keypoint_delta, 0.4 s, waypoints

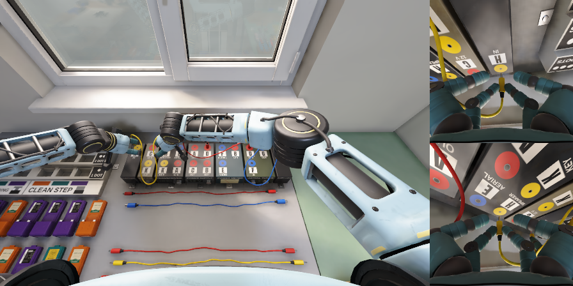R -185 532 386, -34 87 36, -74 -1 -67, 32, tips 19 -24 109, 19 24 109, -19 8 133, -19 -15 133. L -330 533 382, 3 87 50, -98 -6 17, 32, tips 19 24 109, 19 -24 109, -19 -10 132, -19 13 132. Base. Head 0 53. Camera 635, 0 80 60, 100 0 0

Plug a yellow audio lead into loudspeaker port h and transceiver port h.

R499504501496499498502500504t500500500i500500500m500485494r500513495 L500502500496499500505500499t500500500i500500500m500513494r499487495 B500500500 E502500
